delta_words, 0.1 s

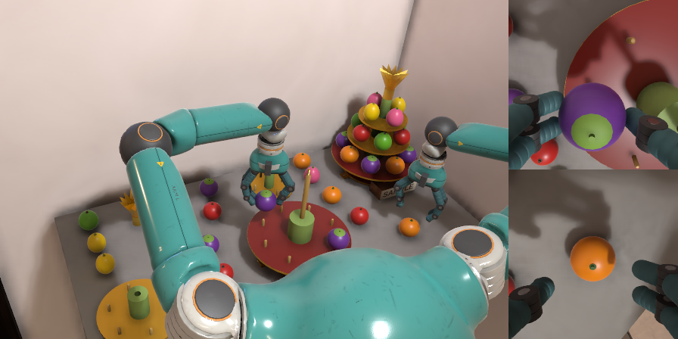R 465 876 1002, 0 100 0, 86 0 -51, 62, tips 0 -40 146, 12 39 147, -12 39 146. L 74 818 948, 1 100 0, 99 -1 -11, 46, tips 0 32 145, 12 -31 147, -12 -31 147. Base. Camera 967, 3 61 79, 100 -6 0

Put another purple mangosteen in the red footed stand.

R down 17 open 1t500500500i500500500m500500500 L left 1 down 17 away 1 close 15t500487497i500510498m500511498 B500500500
